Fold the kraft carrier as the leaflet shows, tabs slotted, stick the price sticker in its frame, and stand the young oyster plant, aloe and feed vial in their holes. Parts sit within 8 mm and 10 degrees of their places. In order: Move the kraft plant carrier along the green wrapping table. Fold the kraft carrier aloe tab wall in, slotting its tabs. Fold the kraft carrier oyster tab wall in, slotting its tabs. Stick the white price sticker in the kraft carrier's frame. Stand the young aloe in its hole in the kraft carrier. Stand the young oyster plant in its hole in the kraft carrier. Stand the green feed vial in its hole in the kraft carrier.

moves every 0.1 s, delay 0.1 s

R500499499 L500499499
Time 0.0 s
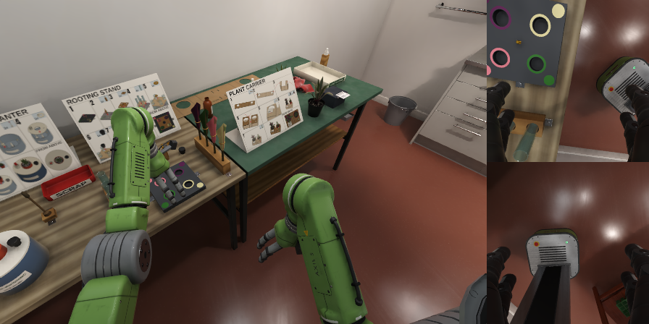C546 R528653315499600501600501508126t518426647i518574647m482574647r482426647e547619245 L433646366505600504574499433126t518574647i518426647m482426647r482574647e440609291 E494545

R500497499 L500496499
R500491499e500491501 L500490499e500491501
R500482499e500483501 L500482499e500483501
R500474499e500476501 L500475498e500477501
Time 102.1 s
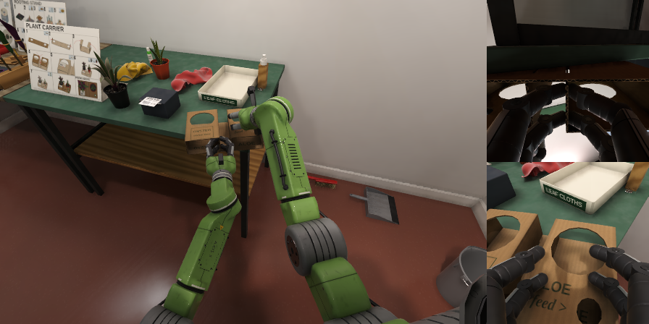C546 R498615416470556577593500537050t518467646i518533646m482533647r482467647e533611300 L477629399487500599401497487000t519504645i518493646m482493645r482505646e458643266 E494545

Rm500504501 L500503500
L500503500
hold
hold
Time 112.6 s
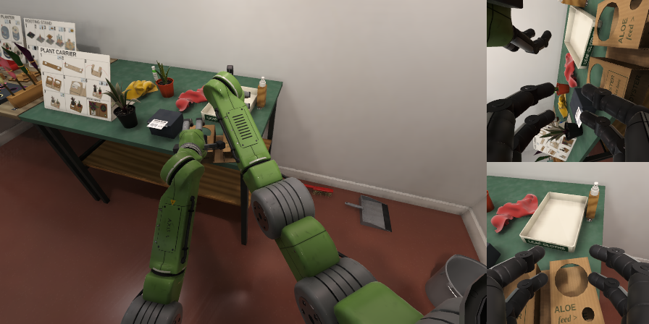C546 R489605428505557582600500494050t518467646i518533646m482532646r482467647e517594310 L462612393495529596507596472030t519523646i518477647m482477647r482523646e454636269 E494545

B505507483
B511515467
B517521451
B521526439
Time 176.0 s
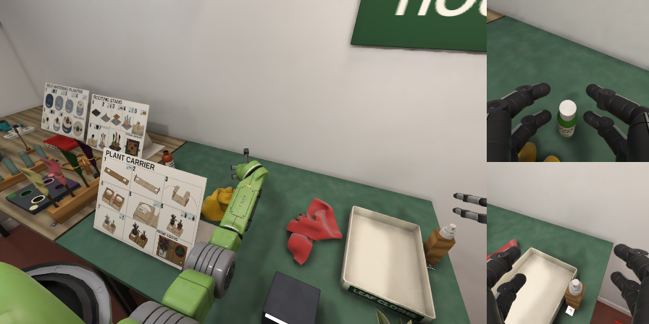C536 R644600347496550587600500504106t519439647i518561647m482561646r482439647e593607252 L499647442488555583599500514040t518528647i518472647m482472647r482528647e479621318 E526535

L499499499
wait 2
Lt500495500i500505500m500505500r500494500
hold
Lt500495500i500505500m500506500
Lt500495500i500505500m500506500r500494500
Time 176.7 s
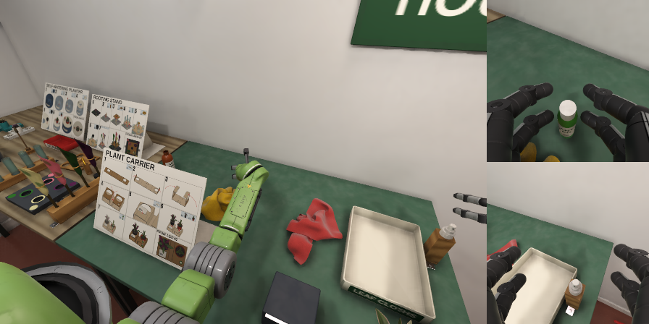C536 R644600347496550587600500504106t519439647i518561647m482561646r482439647e593607252 L499646442488555583599500514032t518524647i518476647m482476647r482523647e479621318 E526535

Lt500495500i500505500m500506500r500494500
Lt500495500i500505500m500506500r500494500
Lt500495500i500505500m500506500r500497500
Lt500495500i500505500m500501499r500499499
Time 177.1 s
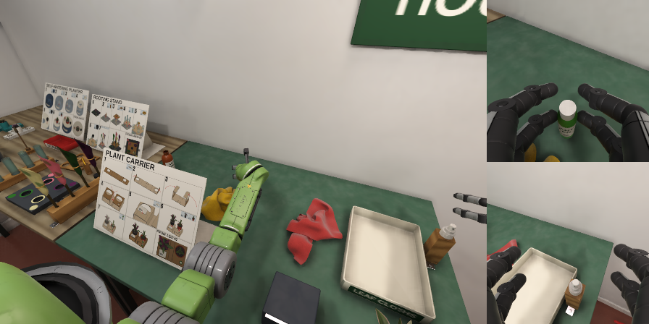C536 R644600347496550587600500504106t519439647i518561647m482561646r482439647e593607252 L499646442488555583599500514021t518518647i518481647m482481647r482519647e479621318 E526535

Lt500495500i500505500m500500499
Lt500495500i500505500r500499499
Lt500495500i500505500
Lt500495500i500505500
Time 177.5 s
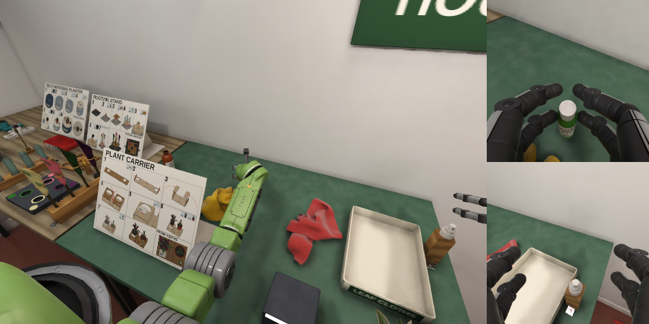C536 R644600347496550587600500504106t519439647i518561647m482561646r482439647e593607252 L499646442488555583599500514009t518512647i518487647m482480647r482519647e479621318 E526535

Lt500495500i500505500
Lt500495500i500505500
Lt500496500i500505500
Lt500498499i500503499m500504499r500496499
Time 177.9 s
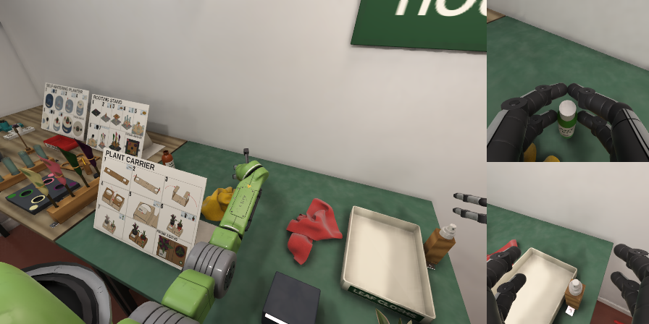C536 R644600347496550587600500504106t519439647i518561647m482561646r482439647e593607252 L499646442488555583599500514000t518506647i518492647m482480647r482519647e479621318 E526535

Lt500495497i500508496m500510497r500490497
Lt500498498i500504497m500506498r500494498
L499494499
L499487499t500498499
L499477499
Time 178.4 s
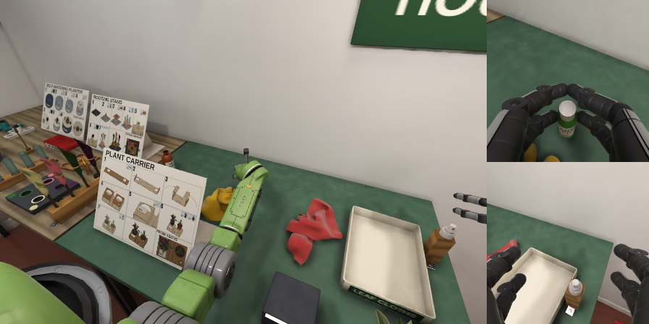C536 R644600347496550587600500504106t519439647i518561647m482561646r482439647e593606252 L499646442488555583599500514000t518506646i518493646m482481647r482518647e479621318 E526535

L499468499
L501462494
L506460486500501500500
L511461478
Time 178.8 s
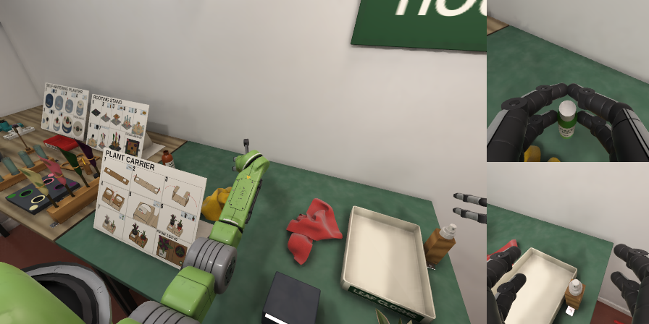C536 R644600347496550587600500504106t519439647i518561647m482561646r482439647e593607252 L499634441488555583599500514000t518506646i518493646m482481647r482518646e480617318 E526535

L514462472500502500500
L517464469500502500500
L517465468500502500500
L517464468499502500500
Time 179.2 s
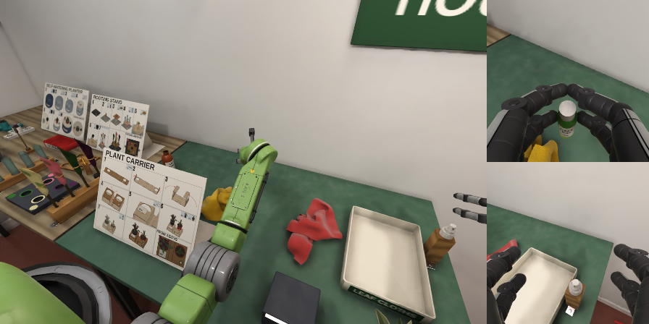C536 R644600347496550587600500504106t519439647i518561647m482561646r482439647e593607252 L505619431491554583599500511000t518506646i518493646m482481647r482518646e482616314 E526535

L517465468499502500500
L517465469
L517465468500502500500
L517464468
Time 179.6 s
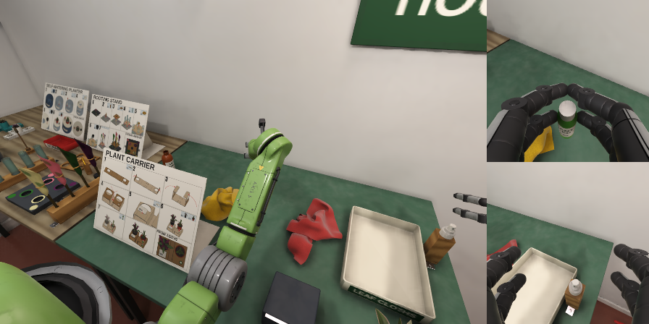C536 R644600348496550587600500504106t519439647i518561647m482561646r482439647e593606252 L512605419493554584600500509000t518506646i518493646m482481647r482518646e485613310 E526535

L516465468499502500500
L515468472
L512474477500501500500
L508482484500501500500
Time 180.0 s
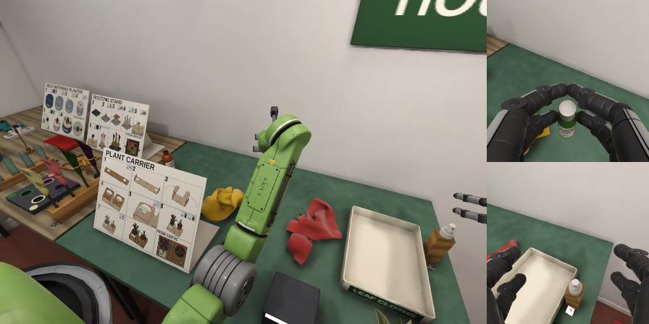C536 R644600348496550587600500504106t519439647i518561647m482561646r482439647e593607252 L519591406495555584600500506000t518506646i518493646m482481647r482518646e489609306 E526535

hold
hold
L498500500
hold
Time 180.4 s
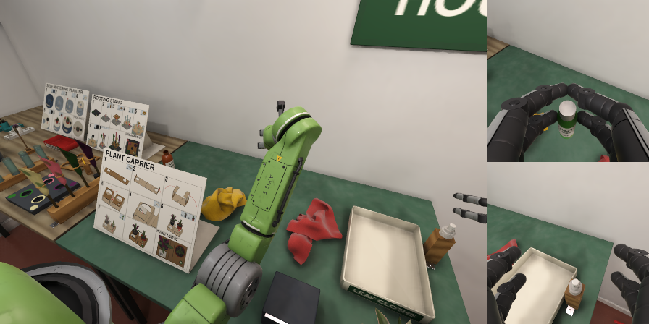C536 R644600348496550587600500504106t519439647i518561647m482561646r482439647e592606252 L521587402496555584600500505000t518506646i518493646m482481647r482518646e491607305 E526535

hold
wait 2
B498497500
B495492500
B491486500
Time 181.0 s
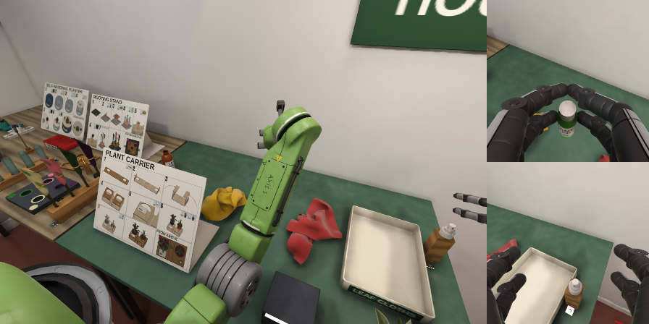C536 R644600347496550587600500504106t519439647i518561647m482561646r482439647e593606252 L521587402496555584600500505000t518506646i518493646m482481647r482518646e491606305 E526535

B487480500
B483474500
B480468501
B477462501
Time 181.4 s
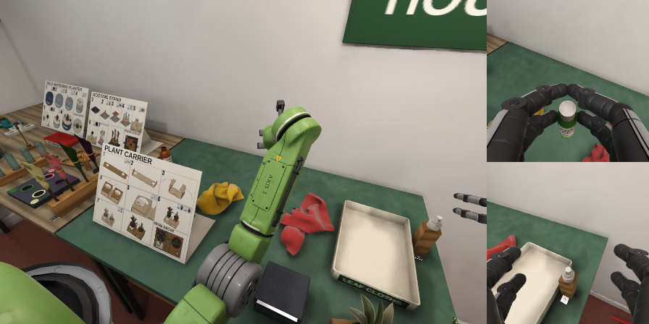C536 R644600347496550587600500504106t519439647i518561647m482561646r482439647e592607253 L521587402496555584600500505000t518506646i518493646m482481647r482518646e491606306 E526535

B473457500
L501499498 B470453500
B468449500
B466445501
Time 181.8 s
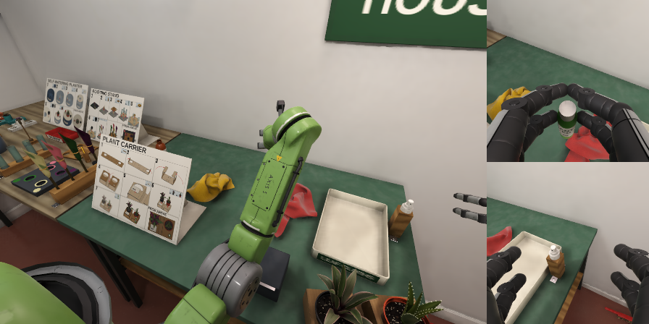C536 R644600347496550587600500504106t519439647i518561647m482561646r482439647e591606254 L521587402496555584600500505000t518506646i518493646m482481647r482518646e490606307 E526535

B463442501
B461439501
B460437500
B460436500
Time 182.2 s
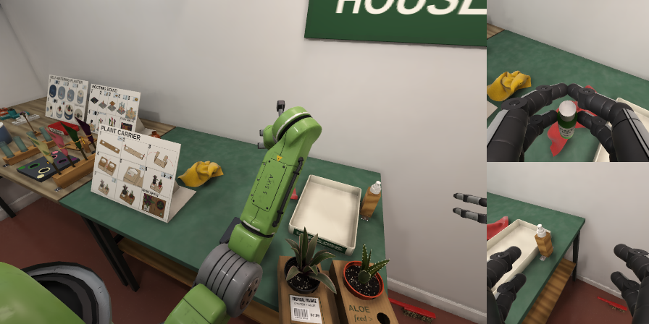C536 R644600347496550587600500504106t519439647i518561647m482561646r482439647e591607255 L521587402496555584600500505000t518506646i518493646m482481647r482518646e489606308 E526535

B459436501
B459435501
B459435501
B460436500
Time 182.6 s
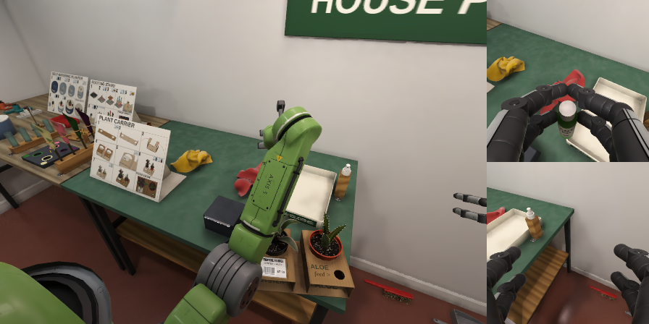C536 R644600348496550587600500504106t519439647i518561647m482561646r482439647e590607255 L521587402496555584600500505000t518506646i518493646m482481647r482518646e489606309 E526535

B461439500
B463441500
B465444501
B467447501
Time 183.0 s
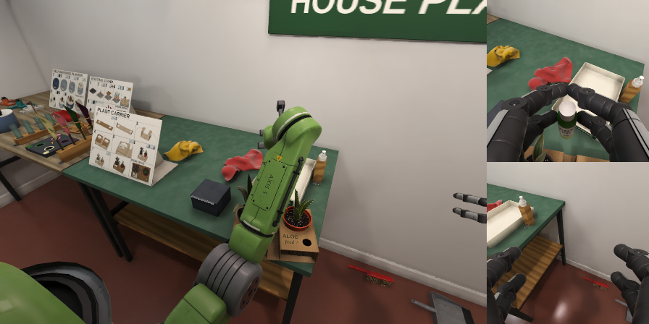C535 R644600348496550587600500504106t519439647i518561647m482561646r482439647e590607256 L521587403496554584600500505000t518506646i518493646m482481647r482518646e489607309 E526535

B469451501
B471455500
B474460500
B478466500
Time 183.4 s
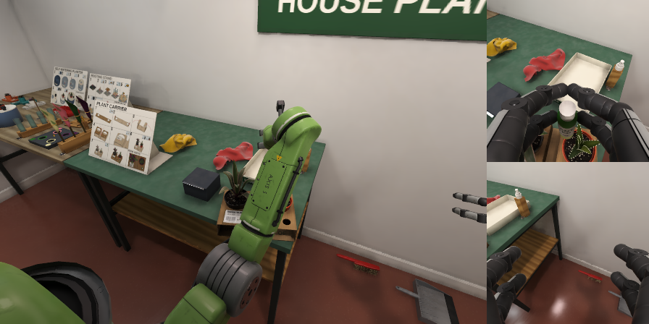C535 R644600348496550587600500504106t519439647i518561647m482561646r482439647e591606255 L521587403496555584600500505000t518506646i518493646m482481647r482518646e489606308 E526535

B482471501
B486477500
B489483500
B493490500
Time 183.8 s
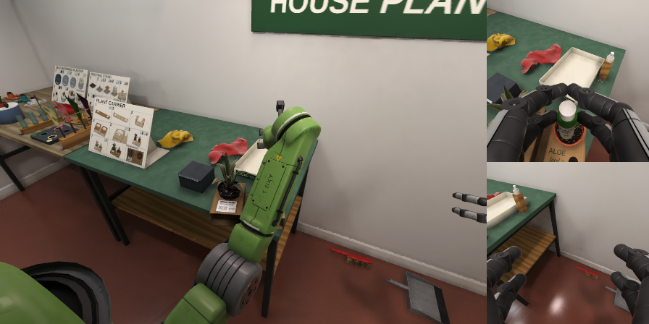C535 R644600348496550587600500504106t519439647i518561647m482561646r482439647e591607254 L521587403496555584600500505000t518506646i518493646m482481647r482518646e490607307 E526535

hold
hold
hold
hold
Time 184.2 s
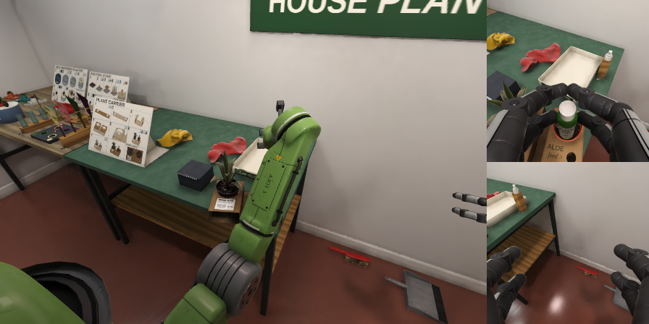C536 R644600348496550587600500504106t519439647i518561647m482561646r482439647e592606253 L521587403496555584600500505000t518506646i518493646m482481647r482518646e491607306 E526535

hold
hold
hold
hold
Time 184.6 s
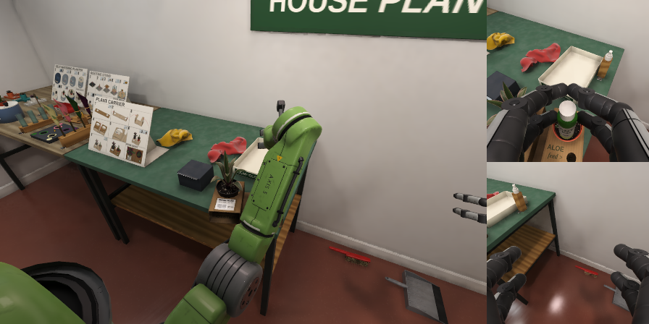C536 R644600348496550587600500504106t519439647i518561647m482561646r482439647e592607252 L521587402496555584600500505000t518506646i518493646m482481647r482518646e491606305 E526535

hold
hold
L502500490500501500500
L505503480
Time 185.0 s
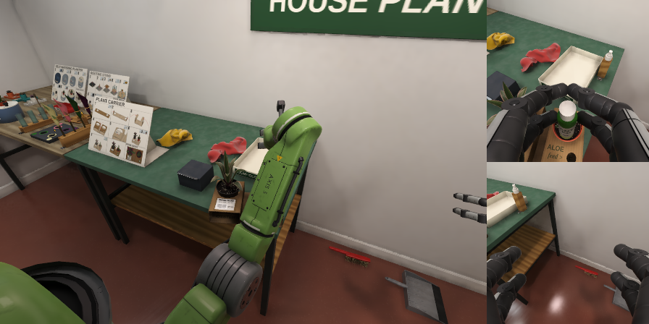C536 R644600348496550587600500504106t519439647i518561647m482561646r482439647e593606252 L521587402496555584600500505000t518506646i518493646m482481647r482518646e491606305 E526535

L506515479500501500500
L504529484500501500500
L501539492
L500542497
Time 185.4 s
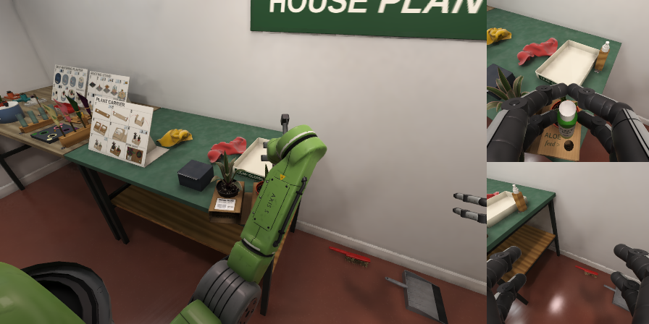C536 R644600348496550587600500504106t519439647i518561647m482561646r482439647e592607253 L524595395497554584600500503000t518506646i518493646m482481647r482518646e490612300 E526535

L499542499
L499542499
L499541498
L499540498
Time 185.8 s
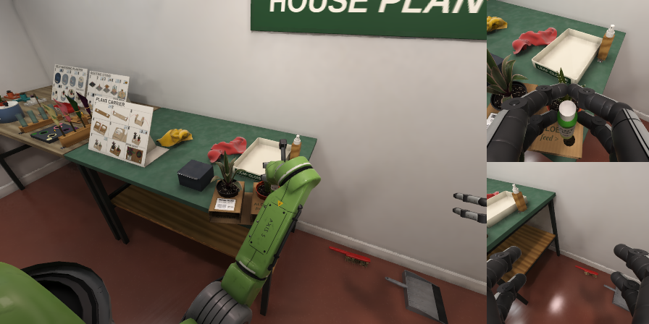C536 R644600348496550587600500504106t519439647i518561647m482561646r482439647e593606252 L524613395497555584600500503000t518506646i518493646m482481647r482518646e486622294 E526535

L499534498
L499528499
L499515499
L499505499
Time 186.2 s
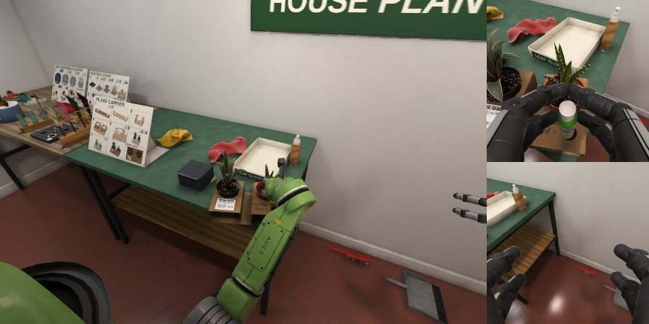C536 R644600348496550587600500504106t519439647i518561647m482561646r482439647e593606252 L524626394497555584600500503000t518506646i518493646m482481647r482518646e483628290 E526535

hold
hold
hold
hold
hold
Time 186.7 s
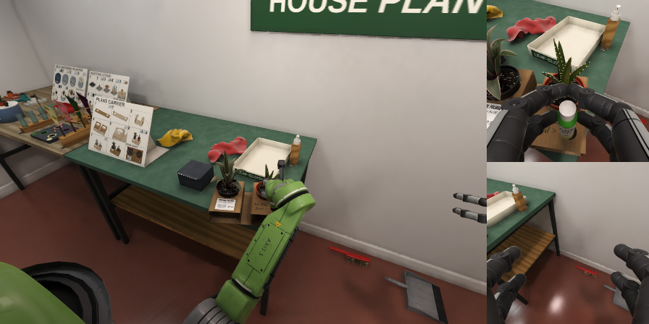C536 R644600348496550587600500504106t519439647i518561647m482561646r482439647e593607252 L524626394497555584600500503000t518506646i518493646m482481647r482518646e482629290 E526535

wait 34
L502503501
L504506502
L504508502
L502507501
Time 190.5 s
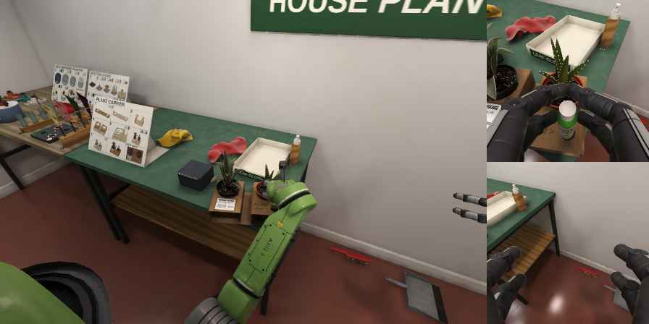C536 R644600348496550587600500504106t519439647i518561647m482561646r482439647e593607252 L526628395497555584600500503000t518506646i518493646m482481647r482518646e483629290 E526535

L500504500
L498501499
hold
hold
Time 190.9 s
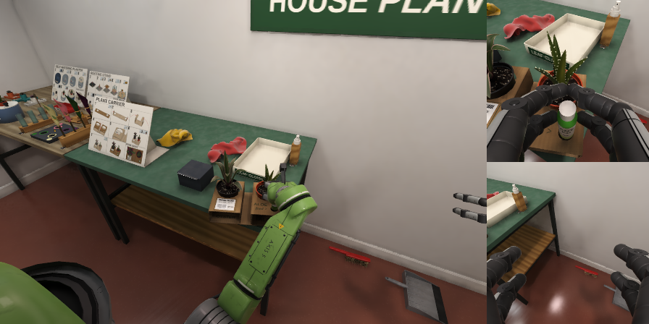C536 R644600348496550587600500504106t519439647i518561647m482561646r482439647e593607252 L526630395497555584600500503000t518506646i518493646m482481647r482518646e483630290 E526535

hold
hold
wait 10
L499502499
L498506499
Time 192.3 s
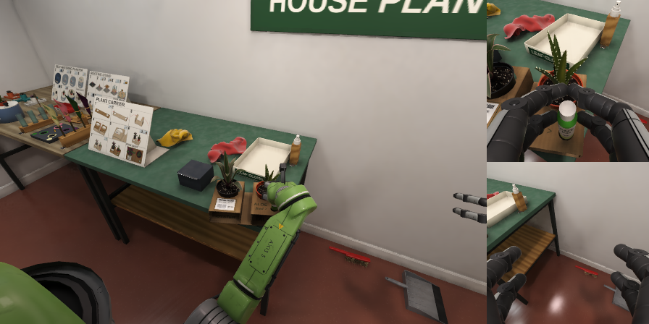C536 R644600348496550587600500504106t519439647i518561647m482561646r482439647e593607252 L526630395497555584600500503000t518506646i518493646m482481647r482518646e483630290 E526535

L498510499
L498513499
L499519499
L499523499
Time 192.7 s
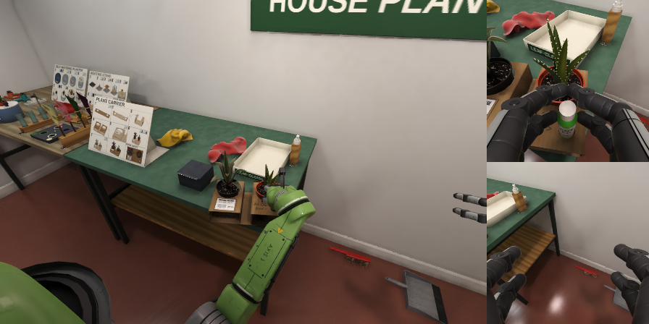C536 R644600348496550587600500504106t519439647i518561647m482561646r482439647e593607252 L526635395497555584600500503000t518506646i518493646m482481647r482518646e482631289 E526535

L499523500
L499519500
L499514499
L498511499
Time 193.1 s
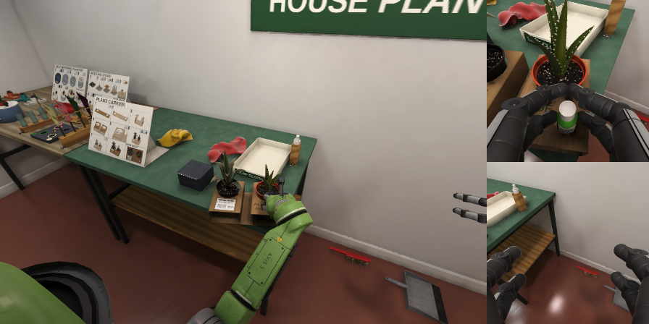C536 R644600348496550587600500504106t519439647i518561647m482561646r482439647e593607252 L526644395497555584600500503000t518506646i518493646m482481647r482518646e481634287 E526535

L499506499
hold
hold
hold
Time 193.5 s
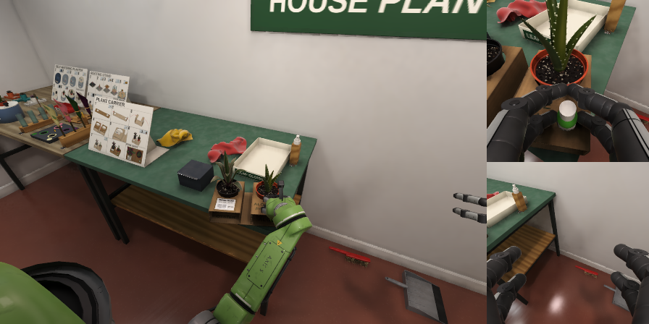C536 R644600348496550587600500504106t519439647i518561647m482561646r482439647e593606252 L526646395497555584600500503000t518506646i518493646m482481646r482518646e480635286 E526535

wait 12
Lt500498499i500503499
Lt500506500i500496500m500501499r500500499
Lt500516501i500485501m500494500r500506500
Lt500521500i500480500m500491500r500509500
Lt500516500m500491500r500509500
Li500490500m500495500
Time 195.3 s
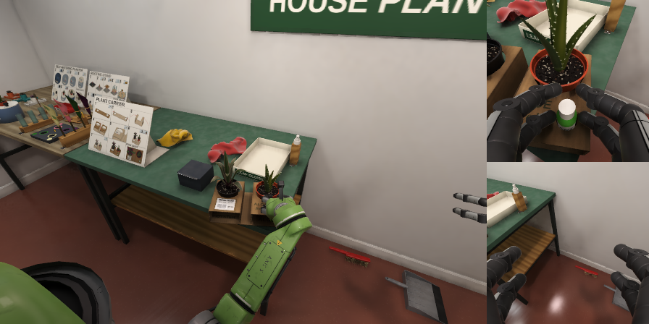C536 R644600348496550587600500504106t519439647i518561647m482561646r482439647e593607252 L526646395497555584600500503022t518520647i518482647m482477646r482523646e480635286 E526535

hold
Lr500501500
L499497498
L499491492
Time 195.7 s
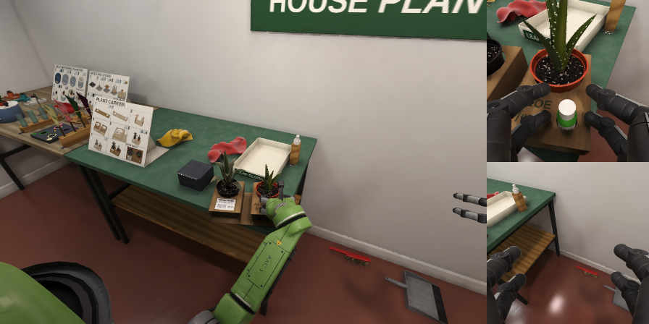C536 R644600348496550587600500504106t519439647i518561647m482561646r482439647e593606252 L526646395497555584600500503039t518528646i518472646m482472646r482528646e480635286 E526535

L499484485
L499477479
L500474475
L500473472
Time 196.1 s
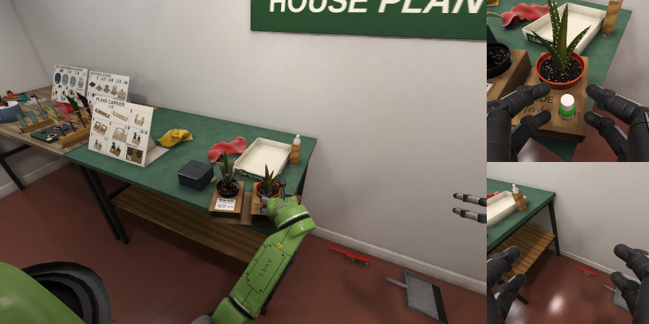C536 R644600348496550587600500504106t519439647i518561647m482561646r482439647e593606252 L526639389498554584600500503040t518528646i518472646m482472646r482528646e479634284 E526535

L500474468
L499474467
L499476468
L500480472
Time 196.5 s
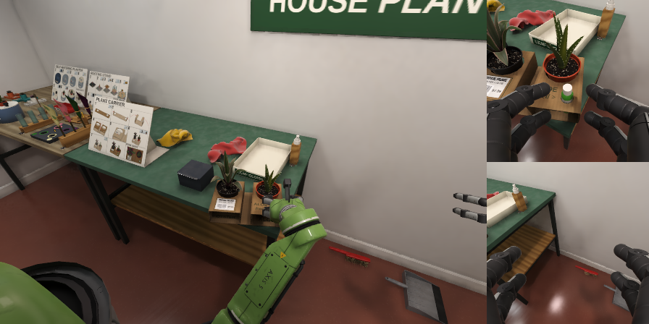C536 R644600348496550587600500504106t519439647i518561647m482561646r482439647e593606252 L527628376498554584600500503040t518528646i518472646m482472646r482528646e478633279 E526535

L500485479
L499492489
hold
hold
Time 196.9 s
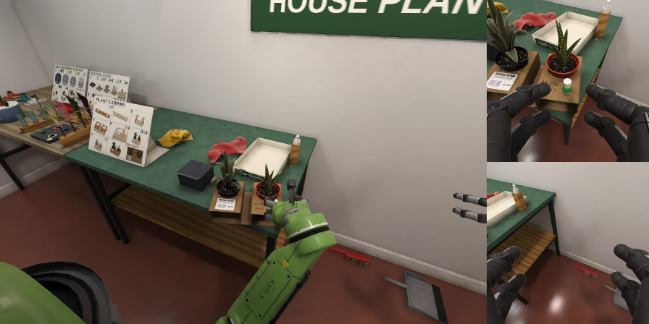C536 R644600348496550587600500504106t519439647i518561647m482561646r482439647e593606253 L527623369497554584600500503040t518528646i518472646m482472646r482528646e478632277 E526535

hold
hold
L499499499
hold
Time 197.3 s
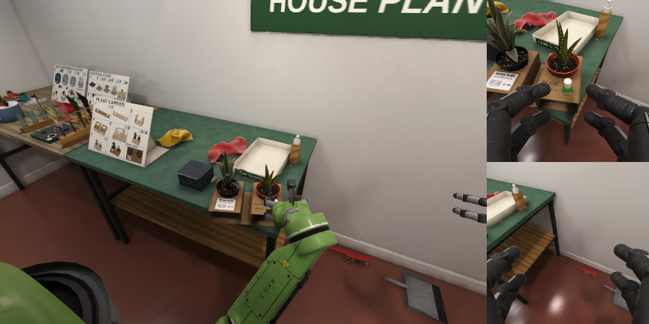C536 R644600348496550587600500504106t519439647i518561647m482561646r482439647e593606253 L527623369497555584600500503040t518528646i518472646m482472646r482528646e478632276 E526535

hold
hold
hold
hold
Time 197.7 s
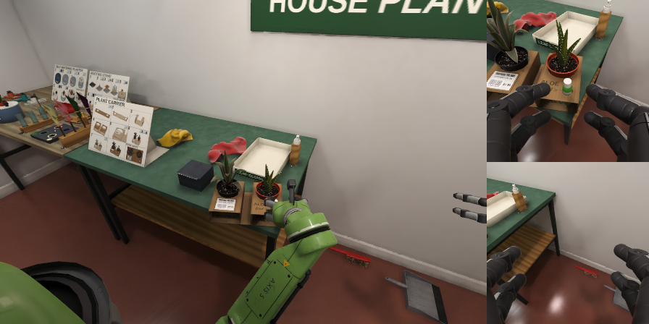C536 R644600348496550587600500504106t519439647i518561647m482561646r482439647e593606253 L527623369497555584600500503040t518528646i518472646m482472646r482528646e478632277 E526535

done
